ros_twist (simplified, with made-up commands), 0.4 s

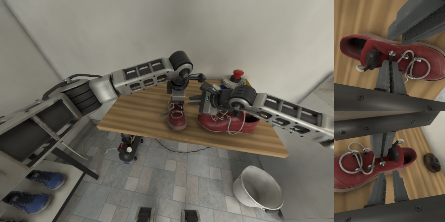R 519 -91 102, 59 57 -57, 77 -17 62, 15. L 526 -28 98, 35 -3 -94, -94 2 -35, 4. Base. Camera 121 4 432, 71 3 -71, 5 -100 0

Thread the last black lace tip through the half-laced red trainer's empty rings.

right_twist: {linear: {x: 0.021, y: 0.044, z: -0.047}, angular: {x: 0.01, y: 0.00, z: 0.00}}
right_gripper: {position: 0.015}
left_twist: {linear: {x: 0.006, y: -0.018, z: -0.017}, angular: {x: -0.21, y: -0.01, z: -0.08}}
left_gripper: {position: 0.000}
cmd_vel: {linear: {x: 0.000, y: 0.000}, angular: {z: 0.000}}
